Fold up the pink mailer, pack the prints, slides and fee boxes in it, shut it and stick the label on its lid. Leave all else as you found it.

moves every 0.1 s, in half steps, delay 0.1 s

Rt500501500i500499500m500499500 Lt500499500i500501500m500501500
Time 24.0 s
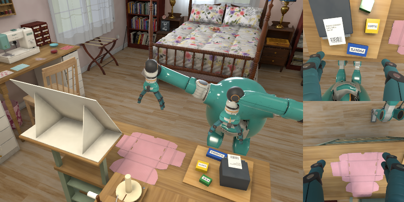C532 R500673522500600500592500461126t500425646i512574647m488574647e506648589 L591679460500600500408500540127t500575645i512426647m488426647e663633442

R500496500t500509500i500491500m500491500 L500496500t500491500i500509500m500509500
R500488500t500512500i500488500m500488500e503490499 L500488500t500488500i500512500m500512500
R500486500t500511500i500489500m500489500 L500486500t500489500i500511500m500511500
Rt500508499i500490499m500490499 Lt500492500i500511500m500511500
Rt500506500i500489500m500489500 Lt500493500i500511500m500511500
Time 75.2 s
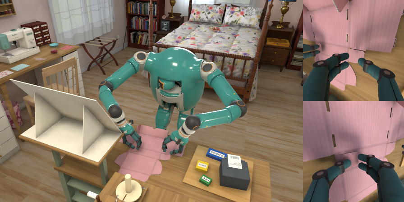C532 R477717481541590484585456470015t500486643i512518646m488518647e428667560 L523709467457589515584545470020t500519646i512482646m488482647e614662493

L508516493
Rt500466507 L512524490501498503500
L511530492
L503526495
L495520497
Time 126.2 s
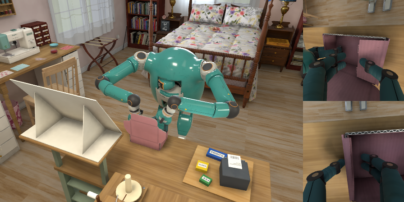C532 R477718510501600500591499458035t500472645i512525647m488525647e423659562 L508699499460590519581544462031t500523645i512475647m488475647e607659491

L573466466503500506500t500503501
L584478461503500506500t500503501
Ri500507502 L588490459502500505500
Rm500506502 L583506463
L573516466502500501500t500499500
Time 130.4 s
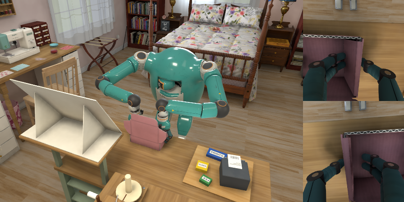C532 R477718509501600499591498458037t500472645i512526647m488526646e424660562 L517715495503600499591497458028t500519646i512474647m488474647e589659490

L505502496509500521500t500496498i500503499m500503499
L505500496512500524500t500489495i500511497m500511497
L504500497513500527500t500483492i500518495m500518495
L505500498512500529500t500481490i500518494m500518494
L504498497512500529500t500481491i500515495m500515495
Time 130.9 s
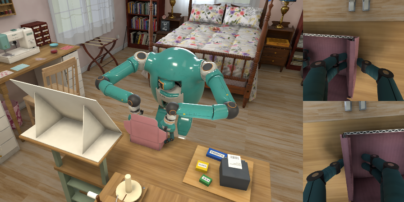C532 R477718509501600500591499458036t500472645i512526646m488526646e424660562 L518716494481598509589522459017t500514644i512480645m488480645e602662491

Ri500499501m500500501 L504498497511500526500
L504498497512500524500i500515495m500515495
L502498496510500519500t500484493
L501498498506500514500
hold
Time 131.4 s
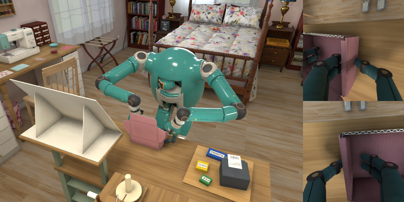C532 R477718509501600499591499458035t500472645i512525646m488525646e424660562 L518715494460590519581544463010t500509642i512483645m488483645e616666495

Ri500501501m500502501 Lt500485494i500514495m500514495
hold
hold
Ri500502501m500503501 Lt500485493i500512495m500512495
Lt500486494i500511496m500511496
Rm500504501 L496500500498500495500t500488494i500510496m500510496
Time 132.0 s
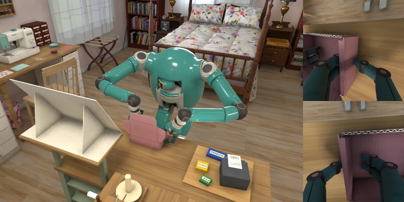C532 R477718510501600500591499458035t500472645i512524646m488524646e424660562 L518715494459589519581545463006t500508643i512485645m488486645e616666495

Ri500503501 L495500502495500488500t500489495i500509496m500509496
L494500503492500480500t500490496i500509497m500509497
L494502503488500471500i500508497m500508497
Rm500504501 L492500502484500466500i500507498m500507498
Ri500503501 L492500502483500464500i500505498m500505498
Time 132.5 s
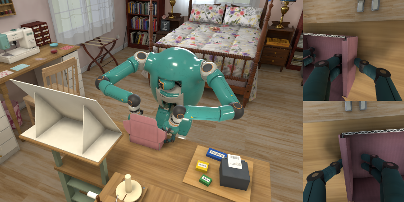C532 R477718510501600500591499458035t500472645i512525646m488525646e424660562 L518716494473595513587530460006t500509644i512487645m488487645e609664493

Ri500504502m500505502 L492500502483500464500
L492502502485500465500t500487495i500506498m500506498
L492504502485500465500
L492504502487500466500t500487494
L495504502489500474500i500505499m500504499
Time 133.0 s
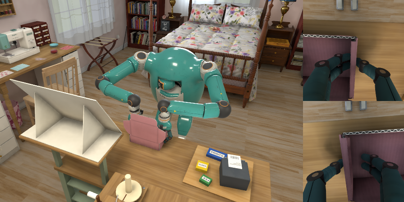C532 R477718510501600500591499458036t500472645i512525647m488525647e424660562 L518716494505600498591495458005t500510645i512488644m488488644e590659489

Ri500504501m500505501 L495504502491500484500t500486493i500504499
L497504501494500490500
Rm500506501
hold
Ri500505501
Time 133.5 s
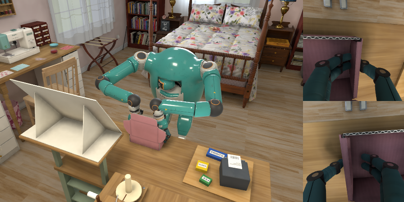C532 R477718510501600500591499458036t500472645i512525647m488525646e423660562 L517716494519598491589479459005t500510645i512488644m488489644e581658490

L498500499500500500500
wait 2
Rm500506502
Lt500487494i500503500m500503500
R499502502 L500502500t500495498i500501500m500501500
R499492502 L499504502t500501500i500499500m500499500e496490498
R499472502i500503501 L499500502t500502500i500498500m500498500e495482497
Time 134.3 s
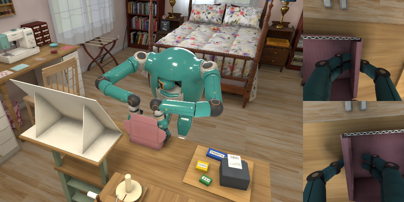C532 R477717510501600500591500458040t500472645i512529647m488530648e423659562 L517716494518598492589480459007t500511646i512488644m488488644e581657489

R497452501i500498499m500499499 L502494501t500503500i500497500m500497500e497480496
R495442504500500500500i500496499m500496498 L504474500t500503499i500496500m500496500e502474496
R488438510497500496500m500496499 L507452499t500513500i500489501m500488501e506460494
R474436520495500488500 L519438494500500504500t500521500i500480502m500479502e527442492
R461440534493500483500m500498500 L539440491499502511500t500526500i500473502m500473502e558448493
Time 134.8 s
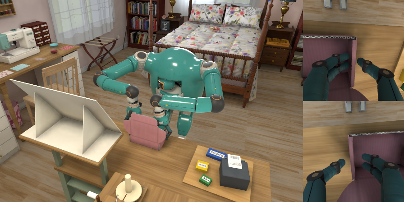C532 R475704511503600499591497458038t500472645i512527647m488527647e421653563 L518708494518598491589480459024t500520646i512480645m488480645e581650488

R454440539491500479500 L564452487497504519500t500527500i500470501m500470501e600464499
R452444543490500476500 L587472481496504525500t500527500i500470500m500470500
R461458536492500480500 L597486475496506525500t500524500i500472500m500473500
R472472523494500486500 L601494472496506520500i500484499m500484499
R485486510 L599500467497504514500t500511499i500494499m500494499
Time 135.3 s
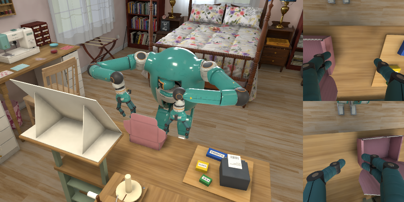C532 R464689522522597489588475459037t500472645i512526647m488526647e407646587 L541699488496599487589498455111t500562646i512434647m488434647e619640492

R495496504 L598504462499504506500t500507499
L595506458499504502500
L595508458498504499500t500501500
L595508458498504499500t500499500
L595508458500504500500
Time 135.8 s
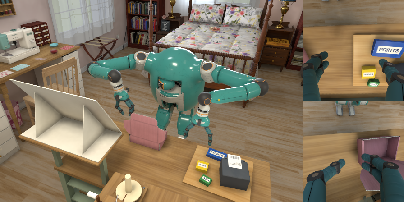C532 R463688522523597489588474459037t500472645i512526647m488526647e406646588 L565700478492599486588500452117t500568645i512434647m488434646e639635504

L592506459500504500500
L588506463498502499500
L568506471497502501500
L544504481
L524502490
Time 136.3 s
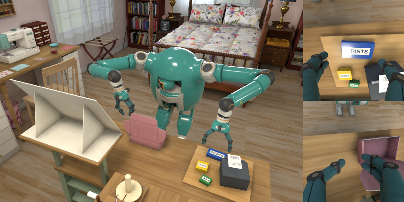C532 R463688522523597489588475459037t500472645i512526647m488526647e406646588 L586702468491598485586501449116t500567645i512434647m488434646e652628517

hold
L501500498
L500500500
hold
L499508502
L499518502
L497530501
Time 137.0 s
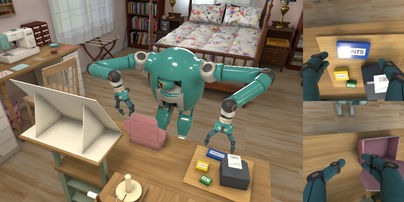C532 R463688522523597489588475459037t500472645i512526647m488526647e406646588 L588703467491598485586500450116t500567645i512434647m488434646e653627518

L497540501
L499542502
L499538502
L499528502
L499518502
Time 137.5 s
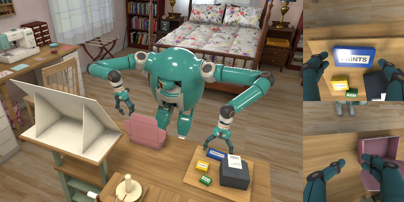C532 R463688522523597490588475459037t500472645i512526647m488526647e406646588 L588713468491599485586500450116t500567645i512434647m488434646e652631516

L500508500
hold
hold
Lt500497500i500503500m500503500
L501500498t500489500i500511500m500511500
Lt500488500i500512500m500512500
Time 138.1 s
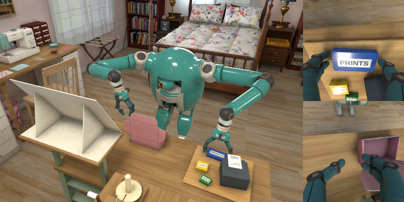C532 R463688522523597490588475459037t500472645i512526647m488526647e406646588 L588715468491598485586500450112t500565645i512436647m488436647e652632516

L500500500t500491500i500512500m500512500
Lt500502500i500505500m500512500
L500498500t500501502i500503501m500503501
L500494500t500493502i500505501m500504501
L500488500t500485502i500507501m500505501
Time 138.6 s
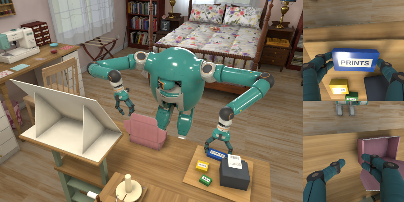C532 R463688522523597490588475459037t500472645i512526647m488526647e406646588 L588714468491598485586500450098t500561646i512446647m488446647e652632516

L495472502t500487501m500507500
L486458506t500485500i500512500m500512500
L466456513
L447462524501498498500
L427474531503496499500
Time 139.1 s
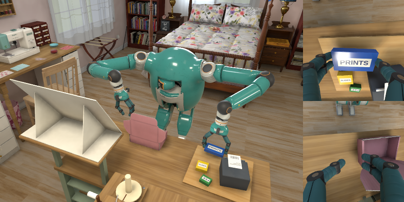C532 R463688522523597489588475459037t500472645i512526647m488526647e406646588 L583706470491598485587500450095t500558646i512447647m488447647e651630516

L413484535e457522452
L407490539503496499500
L407488539
L407488539500496500500
L409490540502496501500
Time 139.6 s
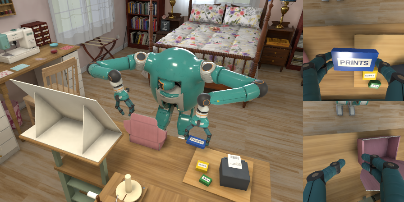C532 R463688522523597489588475459037t500472645i512526647m488526647e406646588 L559701480493599486588500453095t500558646i512447647m488447647e639637503

L407492539502496501500
L407494539
L407496539502498501500e403514464
L406496536502496501500
L406498536500496500500
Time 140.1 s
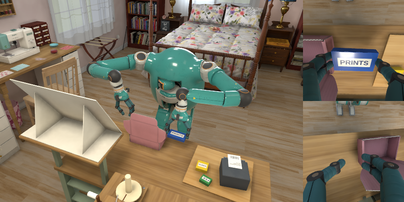C532 R463688522523597489588475459037t500472645i512526647m488526647e406646588 L534699491493599487590501456095t500558646i512447647m488447647e615643491

L405500533500496500500
L404500526
L405502522
L408504514497500501500
L415506507496500503500
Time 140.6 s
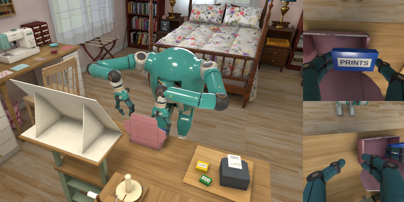C532 R463688522523597490588475459037t500472645i512526647m488526647e406646588 L505700499494599486591500458095t500558646i512447647m488447647e581647488

L435506504496500503500
L456502501
L479500500
hold
L500500500499500502500
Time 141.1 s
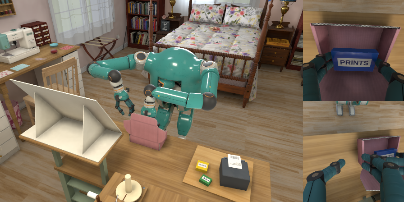C532 R463688522523597490588475459037t500472645i512526647m488526647e406646588 L495701500493599485591500458095t500558646i512447647m488447647e571648490

hold
hold
L500508500
L499518497
L497532496e499510502
